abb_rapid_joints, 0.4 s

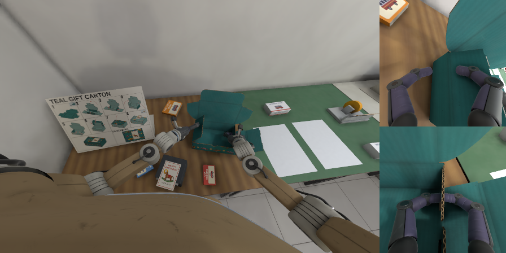R joints 23 9 -55 67 21 -39 127, 531 -134 17, 77 5 -64, 7 -100 0, 0, tips 0 -8 128, 0 6 130. L joints 5 11 -36 92 8 -32 150, 484 108 76, 81 -30 -51, 10 -78 62, 43, tips 0 33 130, 0 -27 131. Torso joints 579. Base. Head 14 55. Camera 83 18 658, 56 14 -82, 24 -97 0
T_ROB_R: MoveAbsJ [23.2,9.1,-55.4,67.3,20.5,-39.4,127.3], vmax, fine, tool0;
T_ROB_R: g_MoveTo 0.0;
T_ROB_R: Set_thumb [0.0,-8.4,128.2];
T_ROB_R: Set_index [0.0,6.2,130.1];
T_ROB_L: MoveAbsJ [4.9,11.2,-35.5,91.7,7.5,-31.5,149.8], vmax, fine, tool0;
T_ROB_L: g_MoveTo 43.3;
T_ROB_L: Set_thumb [0.0,32.6,130.2];
T_ROB_L: Set_index [0.0,-27.3,131.0];
Set_torso [579.0];
Set_base [0.0,0.0,0.0];
Set_head [14.0,55.0];

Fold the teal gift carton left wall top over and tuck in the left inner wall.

T_ROB_R: MoveAbsJ [23.2,8.3,-56.2,64.6,21.4,-37.7,127.4], vmax, fine, tool0;
T_ROB_R: Set_thumb [0.0,3.6,120.0];
T_ROB_R: Set_index [0.0,-16.0,113.9];
T_ROB_L: MoveAbsJ [13.0,8.8,-41.1,87.4,3.7,-43.1,145.2], vmax, fine, tool0;
T_ROB_L: g_MoveTo 59.0;
T_ROB_L: Set_thumb [0.0,40.2,132.2];
T_ROB_L: Set_index [0.0,-32.7,132.1];
Set_base [0.1,0.0,0.0];
